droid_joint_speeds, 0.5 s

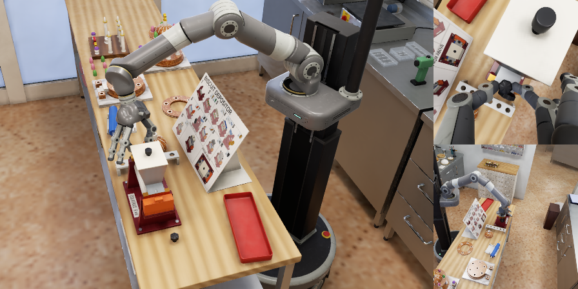R joints 21 51 -11 73 6 83 -67, 658 -209 193, 0 37 -93, 100 1 0, 23, tips 0 -25 175, 30 113 166, 0 21 178, -30 113 167. Torso joints 899. Base. Camera 1413 928 1333, -54 -55 -64, -74 67 5

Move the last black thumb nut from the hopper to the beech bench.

[0.00, 0.00, 0.00, -0.01, -0.01, 0.02, 0.00, 0.95, 0.000, 0.000, 0.000, 0.000, -0.024, 0.012, 0.000, 0.000, 0.000, 0.000, -0.019, 0.011, 0.000, 0.000, 0.000, 0.000]
